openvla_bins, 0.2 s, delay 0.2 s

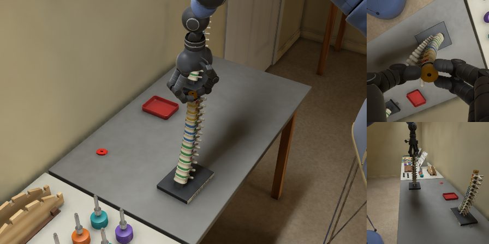R 32 -77 1436, -1 78 62, -90 27 -34, 18, tips 0 -21 158, 15 17 159, -15 21 159. Base. Camera 1183, 0 -78 -62

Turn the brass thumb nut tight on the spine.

128 128 128 128 128 128 26 128 121 131 128 131 129 128 133 130 128 128 128
